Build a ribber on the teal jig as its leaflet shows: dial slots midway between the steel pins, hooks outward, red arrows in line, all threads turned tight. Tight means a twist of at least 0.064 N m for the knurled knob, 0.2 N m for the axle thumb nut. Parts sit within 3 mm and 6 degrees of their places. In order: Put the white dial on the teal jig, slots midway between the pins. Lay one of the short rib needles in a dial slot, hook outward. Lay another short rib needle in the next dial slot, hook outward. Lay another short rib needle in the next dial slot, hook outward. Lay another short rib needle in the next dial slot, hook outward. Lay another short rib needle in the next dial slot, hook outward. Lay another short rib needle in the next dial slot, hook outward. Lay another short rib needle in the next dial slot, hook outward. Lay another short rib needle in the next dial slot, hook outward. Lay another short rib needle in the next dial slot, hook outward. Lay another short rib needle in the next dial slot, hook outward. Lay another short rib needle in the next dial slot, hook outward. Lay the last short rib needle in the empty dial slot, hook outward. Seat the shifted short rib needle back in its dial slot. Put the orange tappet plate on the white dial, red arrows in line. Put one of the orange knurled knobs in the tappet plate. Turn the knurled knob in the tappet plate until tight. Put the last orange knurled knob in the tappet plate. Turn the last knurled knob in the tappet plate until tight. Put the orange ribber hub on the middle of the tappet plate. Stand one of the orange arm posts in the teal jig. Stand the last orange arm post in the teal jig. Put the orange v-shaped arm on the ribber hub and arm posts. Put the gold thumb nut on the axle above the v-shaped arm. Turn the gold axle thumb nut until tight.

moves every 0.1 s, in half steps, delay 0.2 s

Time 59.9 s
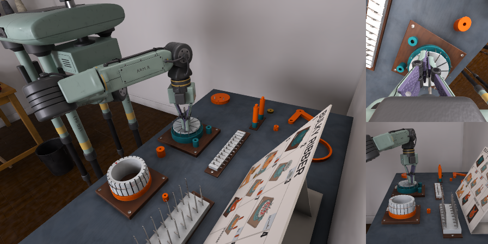C534 R493609405499600493401501515001e415553364

hold
hold
R500500500500502500500
R500500500500504500500
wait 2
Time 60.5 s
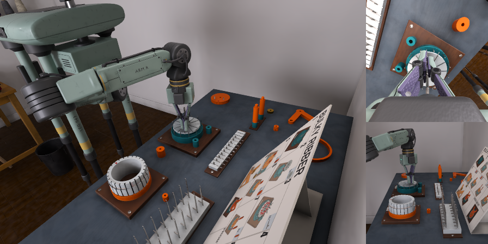C534 R492609405499600493401501515001e414553364

R500502500
R500506500
R500506500
R500504500
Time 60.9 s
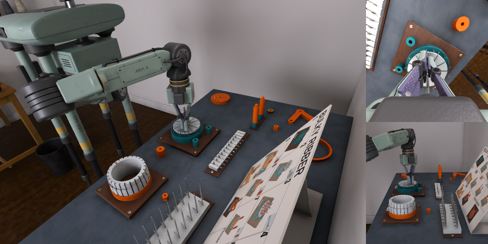C534 R492609405499600493401501516001e414553364

R500502500
R500502500
hold
hold
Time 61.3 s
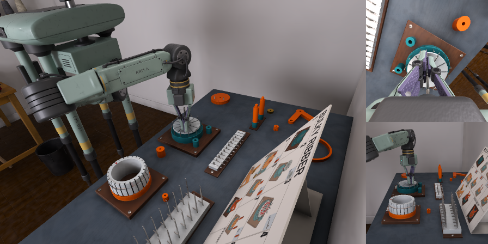C534 R492610405499600493401501516001e414553364

R500500500500500500510
hold
R500500500500500500505
R500498500
R504494498500498500500
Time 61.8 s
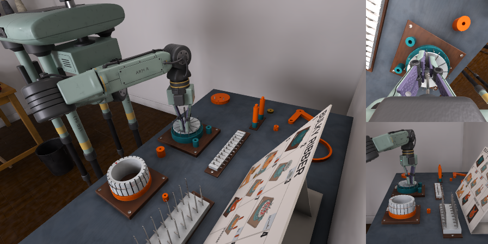C534 R492610405499600493401501516014e414553364

R511480490500490500500
R525472483500480500500
R557482475501460502500
R583498470503440501500e565526493
